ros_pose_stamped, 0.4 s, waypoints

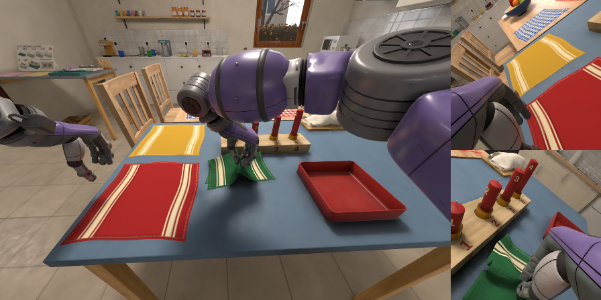R 596 -68 49, 0 -1 -100, 12 -99 1, 0, tips 13 37 124, 17 51 125, 4 49 125, -13 47 121. L 526 279 92, 0 0 -100, -100 2 0, 40, tips 15 -19 125, 21 -74 125, 4 -74 125, -12 -75 122. Base. Camera 236 -4 334, 82 -4 -57, -5 -100 0
right_pose: {position: {x: 0.5957, y: -0.0685, z: 0.0493}, orientation: {x: 0.998, y: 0.058, z: 0.000, w: 0.004}}
right_gripper: {position: 0.0000}
right_thumb: {thumb_x: 0.0132, thumb_y: 0.0366, thumb_z: 0.1244}
right_index: {index_x: 0.0169, index_y: 0.0508, index_z: 0.1254}
right_middle: {middle_x: 0.0041, middle_y: 0.0489, middle_z: 0.1249}
right_ring: {ring_x: -0.0129, ring_y: 0.0466, ring_z: 0.1215}
left_pose: {position: {x: 0.5262, y: 0.2790, z: 0.0924}, orientation: {x: -0.700, y: 0.715, z: -0.001, w: 0.000}}
left_gripper: {position: 0.0399}
left_thumb: {thumb_x: 0.0148, thumb_y: -0.0191, thumb_z: 0.1246}
left_index: {index_x: 0.0212, index_y: -0.0743, index_z: 0.1253}
left_middle: {middle_x: 0.0044, middle_y: -0.0739, middle_z: 0.1251}
left_ring: {ring_x: -0.0125, ring_y: -0.0750, ring_z: 0.1218}
base: {forward: 0.0000, left: 0.0000, turn_left: 0.000}

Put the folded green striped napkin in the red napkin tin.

right_pose: {position: {x: 0.5929, y: -0.0684, z: 0.1379}, orientation: {x: 0.987, y: 0.164, z: 0.001, w: 0.004}}
right_thumb: {thumb_x: 0.0176, thumb_y: 0.0585, thumb_z: 0.1159}
right_index: {index_x: 0.0191, index_y: 0.0362, index_z: 0.1191}
right_middle: {middle_x: 0.0048, middle_y: 0.0443, middle_z: 0.1221}
right_ring: {ring_x: -0.0129, ring_y: 0.0472, ring_z: 0.1214}
left_pose: {position: {x: 0.5261, y: 0.2789, z: 0.0923}, orientation: {x: -0.700, y: 0.715, z: -0.001, w: 0.000}}
left_gripper: {position: 0.0401}
left_thumb: {thumb_x: 0.0147, thumb_y: -0.0193, thumb_z: 0.1247}
left_index: {index_x: 0.0211, index_y: -0.0739, index_z: 0.1253}
left_ring: {ring_x: -0.0124, ring_y: -0.0750, ring_z: 0.1218}
base: {forward: 0.0000, left: -0.0001, turn_left: 0.000}
